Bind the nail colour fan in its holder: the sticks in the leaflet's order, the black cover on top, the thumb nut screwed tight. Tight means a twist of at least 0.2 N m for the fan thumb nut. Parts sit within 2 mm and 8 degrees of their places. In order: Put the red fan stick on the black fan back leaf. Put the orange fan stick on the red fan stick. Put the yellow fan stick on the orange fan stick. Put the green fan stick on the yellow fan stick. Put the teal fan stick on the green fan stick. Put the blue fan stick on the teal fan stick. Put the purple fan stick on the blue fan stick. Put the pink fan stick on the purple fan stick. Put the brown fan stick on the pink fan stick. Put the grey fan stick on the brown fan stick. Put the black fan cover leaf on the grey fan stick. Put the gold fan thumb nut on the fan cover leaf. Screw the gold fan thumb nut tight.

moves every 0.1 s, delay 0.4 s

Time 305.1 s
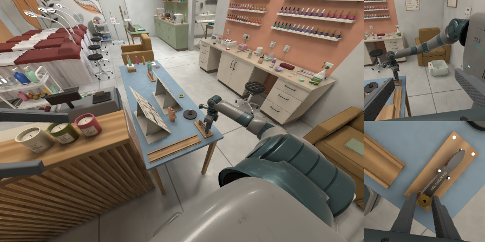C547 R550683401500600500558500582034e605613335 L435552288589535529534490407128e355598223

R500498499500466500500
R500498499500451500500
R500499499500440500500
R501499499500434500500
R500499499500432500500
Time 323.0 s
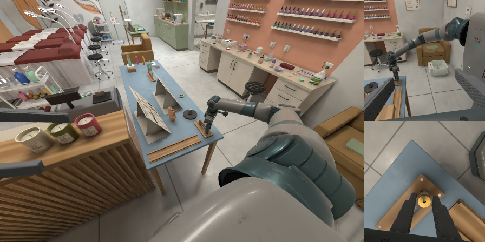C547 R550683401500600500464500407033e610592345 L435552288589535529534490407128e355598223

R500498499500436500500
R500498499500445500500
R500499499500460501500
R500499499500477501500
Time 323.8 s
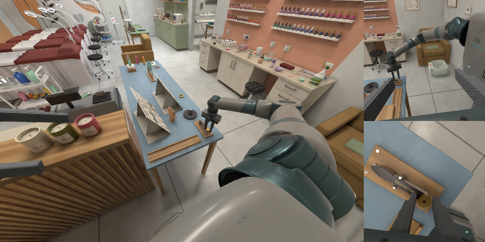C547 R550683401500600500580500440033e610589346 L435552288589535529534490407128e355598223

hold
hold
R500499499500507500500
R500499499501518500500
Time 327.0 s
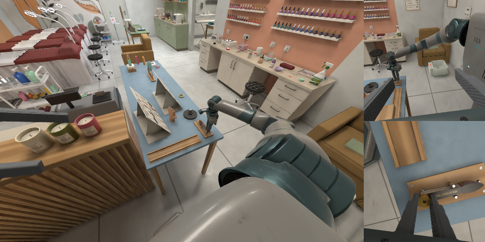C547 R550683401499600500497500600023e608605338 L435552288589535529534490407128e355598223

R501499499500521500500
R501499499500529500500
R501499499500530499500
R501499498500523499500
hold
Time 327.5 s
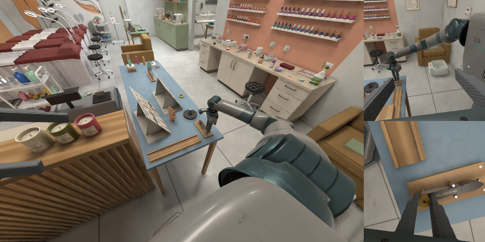C547 R550683401499600500503500600023e608606338 L435552288589535529534490407128e355598223

hold
hold
hold
hold
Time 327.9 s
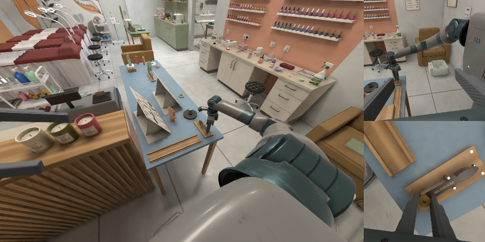C547 R550683401500600500531501595023e607609337 L435552288589535529534490407128e355598223

R501499499500501500517
hold
hold
hold
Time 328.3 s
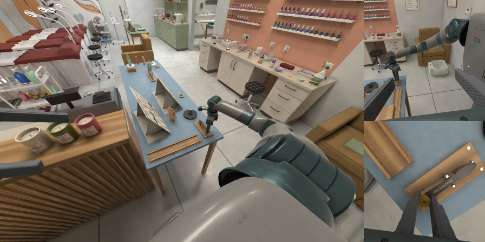C547 R550683401500600500533500594023e607609337 L435552288589535529534490407128e355598223

R499491499
R499479498e503490505
R500463499e506483507
R500449498e508476510
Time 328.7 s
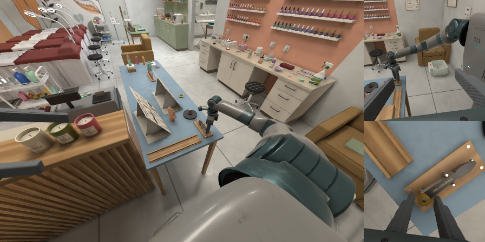C547 R550683401500600500534501594040e606609337 L435552288589535529534490407128e355598223

R500446498
R500451498
R500464499
R500479499
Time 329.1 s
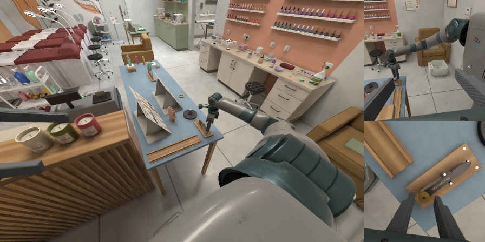C547 R550674401500600500534500594040e609604339 L435552288589535529534490407128e355598223

hold
hold
hold
hold
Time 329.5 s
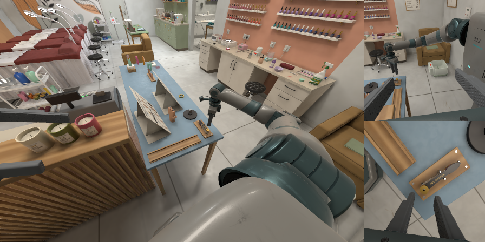C547 R550662401500600500534500594040e611598341 L435552288589535529534490407128e355598223

hold
hold
hold
hold
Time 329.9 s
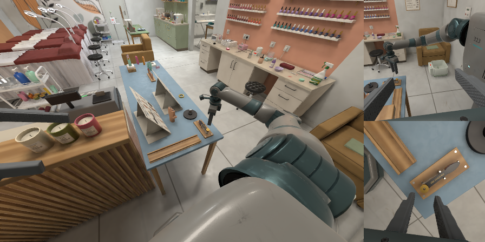C547 R550661401500600500534501594040e611598341 L435552288589535529534490407128e355598223

hold
hold
hold
hold
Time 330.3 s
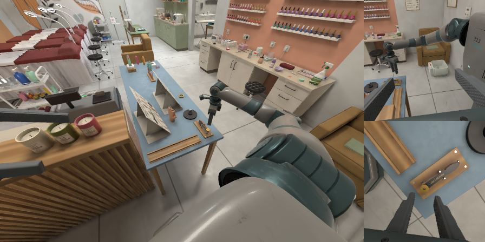C547 R550661401500600499534501594040e611598341 L435552288589535529534490407128e355598223

hold
hold
hold
hold
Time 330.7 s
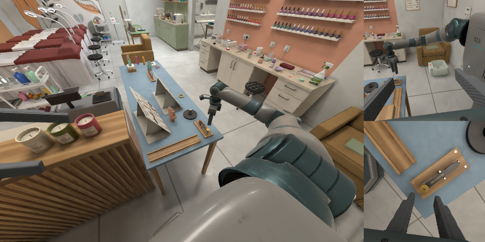C547 R550661401500600499534501594040e611598341 L435552288589535529534490407128e355598223

done
